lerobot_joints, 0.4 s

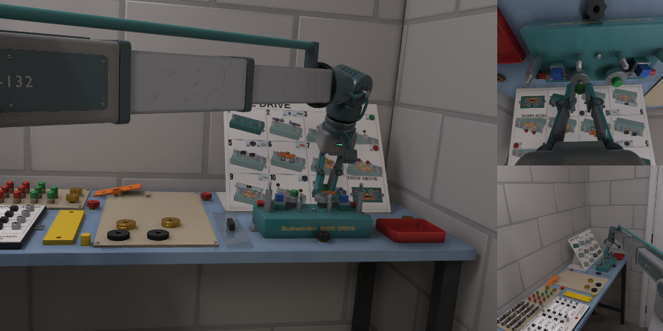R joints 55 91 197 198 16 -79 -56, 622 -697 97, 34 0 -94, 0 100 0, 17. Torso joints 679. Base. Camera -416 -305 331, 96 -20 -19, -19 -98 6
{"j1.pos": 54.6, "j2.pos": 90.5, "j3.pos": 196.5, "j4.pos": 197.6, "j5.pos": 16.4, "j6.pos": -79.0, "j7.pos": -56.0, "grip.pos": 18, "t1.pos": 679.0, "forward.pos": 0.0, "left.pos": 0.0, "turn_left.pos": 0.0}

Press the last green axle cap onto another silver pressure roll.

{"j1.pos": 54.6, "j2.pos": 90.1, "j3.pos": 196.4, "j4.pos": 197.5, "j5.pos": 16.4, "j6.pos": -78.6, "j7.pos": -56.1, "grip.pos": 0, "t1.pos": 678.9, "forward.pos": 0.0, "left.pos": 0.0, "turn_left.pos": 0.0}
